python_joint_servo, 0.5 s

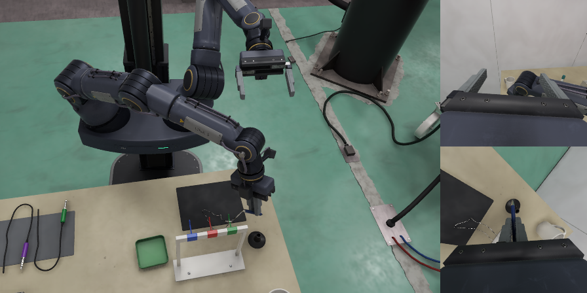R joints -53 77 5 34 -29 67 102, 498 325 117, 34 17 -92, 58 73 35, 8. L joints 11 -49 -7 129 40 21 111, 328 333 412, 100 0 -9, 0 -100 -8, 110. Torso joints 487. Camera 954 116 1054, -58 11 -80, 8 99 8
right.servo_j([-0.926, 1.349, 0.090, 0.597, -0.514, 1.167, 1.778])
right.gripper.move(0.008)
left.servo_j([0.198, -0.856, -0.114, 2.250, 0.699, 0.361, 1.931])
left.gripper.move(0.110)
torso.move(0.487)

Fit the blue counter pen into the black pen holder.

right.servo_j([-0.991, 1.468, 0.025, 0.400, -0.629, 1.266, 1.499])
right.gripper.move(0.000)
